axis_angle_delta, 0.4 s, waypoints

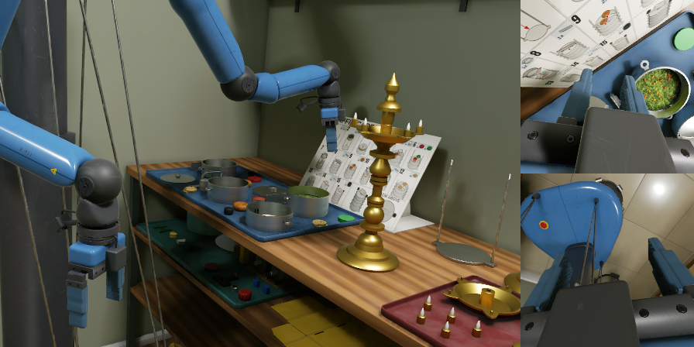R 190 -217 851, 0 0 -100, 0 -100 0, 94. L 431 656 1030, 17 7 -98, 14 -99 -5, 36. Base. Camera 668 -915 1308, -27 93 -24, 95 30 8

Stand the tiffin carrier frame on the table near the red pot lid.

right position: 0.0 0.0 0.0; rotation: -0.96 -0.09 0.25 0.1
left position: 0.0 0.0 0.0; rotation: -0.15 -0.99 0.00 0.1
base: -2.8 1.5 -12.6
